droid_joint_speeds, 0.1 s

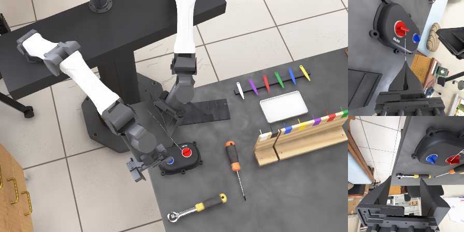R joints 18 57 51 31 93 15, 651 -109 878, 64 16 -75, -7 99 14, 75. L joints 27 40 98 1 63 -116, 550 0 848, 31 -67 -68, 30 -60 74, 0. Camera 1100 -267 2271, -38 19 -90, 45 89 0

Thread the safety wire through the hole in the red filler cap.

[0.00, 0.00, 0.00, 0.00, 0.00, 0.00, 0.00, -0.05, 0.10, -0.18, 0.12, -0.05, -0.05, 1.00]
